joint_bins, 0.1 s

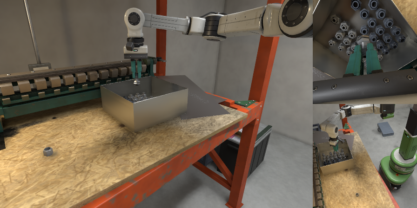R joints 24 83 -81 78 -101 97 -91, 867 153 195, 3 -2 -100, 60 80 0, 13. Torso joints 525. Camera 170 610 393, 72 -59 -38, -63 -78 0

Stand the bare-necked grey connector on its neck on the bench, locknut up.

124 124 131 130 133 128 146 1 128
